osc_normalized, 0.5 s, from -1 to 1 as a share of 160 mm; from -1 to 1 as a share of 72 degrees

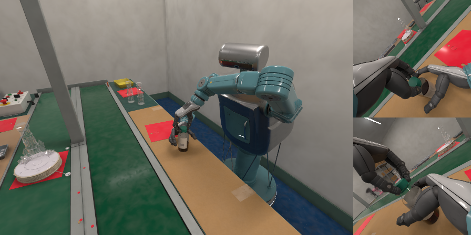R 546 37 70, 11 99 -11, 99 -11 0, 87, tips 15 -4 124, 21 100 125, 5 96 126. L 543 18 125, 0 0 -100, -99 13 0, 24, tips 15 -26 124, 25 -64 125, 6 -67 125. Camera 896 640 567, -40 -78 -47, -89 46 -2

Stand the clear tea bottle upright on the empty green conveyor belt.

[-0.050, -0.501, 0.272, -0.183, 0.021, -0.002, -0.85, 0.000, 0.000, 0.000, 0.001, -0.007, 0.000, 0.000, 0.000, 0.000, 0.137, 0.033, 0.132, 0.000, 0.000, 0.000, 0.80, 0.000, 0.000, 0.000, 0.000, 0.000, 0.000, 0.000, 0.000, 0.000]
